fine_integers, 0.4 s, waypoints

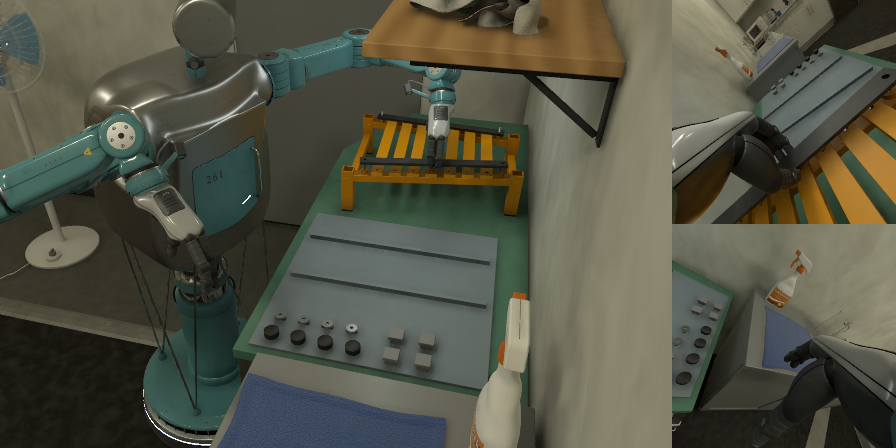R 401 -340 263, 0 0 -100, 98 -21 0, 96, tips 15 -12 123, 21 106 124, 4 106 125. L 477 389 151, 1 0 -100, -50 86 -1, 20, tips 15 -29 124, 24 -65 125, 6 -64 125. Base. Camera 1017 -815 852, -47 68 -57, 82 57 -1
40096,-33995,26279,24407,19779,27,9600,1505,-1203,12307,2120,10565,12424,406,10634,12532,47682,38882,15067,-8153,30254,-88,2043,1515,-2903,12411,2368,-6451,12506,566,-6442,12525,0,0,0

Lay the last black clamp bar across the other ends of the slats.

40070,-34002,26363,24406,19778,35,9600,1500,-1198,12308,2123,10560,12426,403,10630,12534,47687,38891,14584,-8315,30312,-2,546,1709,-5085,11706,2230,-5410,12199,533,-5317,12086,4,21,-1
